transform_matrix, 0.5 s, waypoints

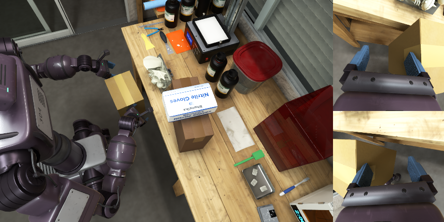R 489 34 828, 44 50 -75, 38 -86 -35, 87. L 431 331 836, 75 -11 -65, -3 -99 13, 88. Camera 415 -428 1898, 18 36 -91, 93 -36 5
right matrix: 0.815 0.377 0.439 0.489 0.126 -0.856 0.502 0.034 0.565 -0.354 -0.745 0.828; gripper: 0.087
left matrix: 0.663 -0.034 0.748 0.431 0.079 -0.990 -0.115 0.331 0.744 0.135 -0.654 0.836; gripper: 0.088

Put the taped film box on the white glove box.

right matrix: 0.820 0.394 0.415 0.480 0.136 -0.839 0.527 0.051 0.556 -0.376 -0.741 0.874; gripper: 0.094
left matrix: 0.664 -0.027 0.748 0.432 0.102 -0.987 -0.126 0.317 0.741 0.160 -0.652 0.881; gripper: 0.094
